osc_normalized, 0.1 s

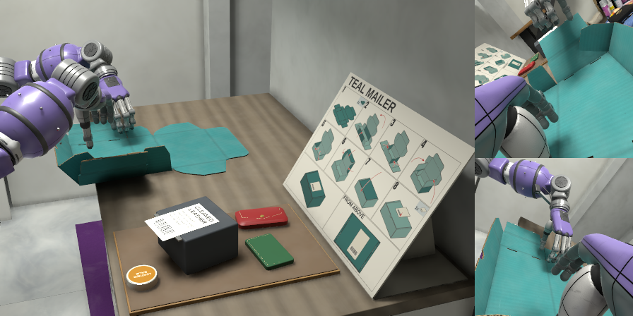R 491 -126 136, 5 24 -97, 33 91 24, 73, tips 15 3 125, 21 91 126, 4 91 125, -12 92 122. L 561 99 46, 9 -24 -97, -23 94 -25, 55, tips 15 -11 125, 21 -81 126, 4 -81 125, -12 -81 122. Base. Camera 452 -1327 633, 27 86 -44, 95 -30 0

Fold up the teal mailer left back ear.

[-0.009, 0.083, -0.025, -0.061, 0.020, -0.085, -0.66, 0.000, 0.000, 0.000, 0.000, 0.000, 0.000, 0.000, 0.000, 0.000, 0.000, 0.000, 0.000, 0.047, 0.059, 0.010, -0.086, -0.025, 0.035, -0.01, 0.000, 0.006, 0.000, 0.000, 0.000, 0.000, 0.000, 0.000, 0.000, 0.000, 0.000, 0.000, 0.000, 0.000, 0.000]
